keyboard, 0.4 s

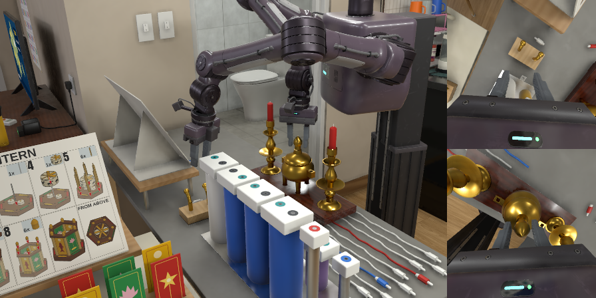R 210 540 1282, 0 100 0, -92 0 39, 37. L -97 522 1156, -14 98 10, 58 0 82, 44. Base. Camera 733, -2 39 92, 100 5 0

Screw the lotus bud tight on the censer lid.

R> q45
